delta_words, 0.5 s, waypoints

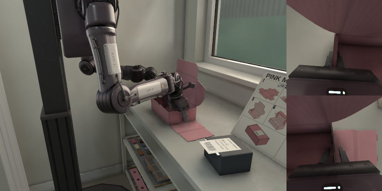R 183 446 944, 30 95 10, 36 -2 -93, 31. L 125 450 1171, 45 87 19, 34 3 -94, 11. Base. Camera 477, -1 32 95, 100 3 0

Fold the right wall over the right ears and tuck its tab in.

R left 13 up 55 near 11 tipright 1 open 23 L up 1 away 1 tipnear 1 tipright 1 close 2 B500500500
